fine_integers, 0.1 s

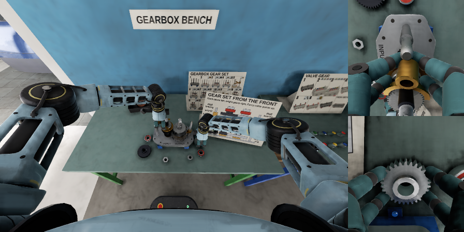R 481 -167 16, 0 0 -100, -100 0 0, 45, tips 19 -31 130, 19 31 131, -19 29 130, -19 -30 131. L 502 73 184, 1 -1 -100, 100 -1 1, 0, tips 19 9 127, 19 -6 126, -19 -27 129, -19 27 129. Base. Head 0 52. Camera 128 1 728, 62 0 -78, 0 -100 0
48107,-16742,1604,22178,-22248,-32,4550,1916,-3097,13036,1857,3072,13069,-1857,2945,13045,-1857,-2995,13061,50155,7318,18358,22225,22048,-60,0,1885,877,12710,1857,-560,12564,-1857,-2750,12945,-1857,2736,12902,0,0,0,14,8990

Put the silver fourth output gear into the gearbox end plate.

48200,-16833,1447,22179,-22252,-19,3078,1892,-1491,12618,1857,542,12296,-1857,714,12376,-1857,-638,12388,50182,7301,18229,22278,22114,1,473,1885,1277,12710,1857,-960,12564,-1857,-3150,12945,-1857,3136,12902,5,10,7,14,8985
